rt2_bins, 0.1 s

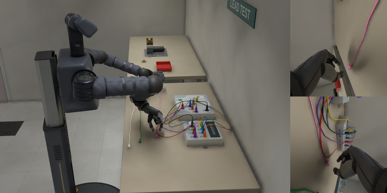R 430 -100 51, -11 -77 -63, 98 -18 5, 11, tips 15 29 124, 15 65 125, 6 44 74, -10 40 66, -21 39 60. L 598 535 51, 20 75 -63, -98 21 -5, 10, tips 15 -29 124, 15 -65 125, 6 -43 74, -10 -40 66, -21 -39 59. Base. Camera 86 -1652 1008, 16 89 -43, 98 -19 -2

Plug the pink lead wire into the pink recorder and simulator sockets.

0 128 128 121 128 128 130 227 128 128 128 128 128 128 128 128 128 128 128 128 128 128 128 128 129 121 128 128 124 228 128 128 128 128 128 128 128 128 128 128 128 128 128 128 128 128 128 128
